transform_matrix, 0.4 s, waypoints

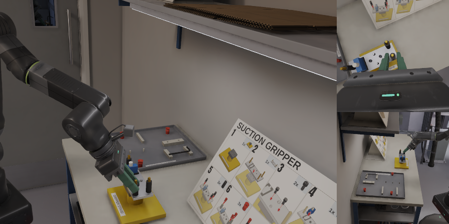R 287 -527 115, 43 -40 -81, -68 -74 0, 21. Base. Camera -212 -1095 644, 68 63 -38, 69 -72 6
matrix: 0.596 -0.676 0.434 0.287 -0.548 -0.737 -0.395 -0.527 0.587 -0.002 -0.810 0.115; gripper: 0.021
base: 0.000 0.000 0.000

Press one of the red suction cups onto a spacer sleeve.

matrix: 0.601 -0.671 0.434 0.303 -0.541 -0.741 -0.397 -0.515 0.589 0.004 -0.808 0.159; gripper: 0.033
base: 0.000 -0.001 0.000
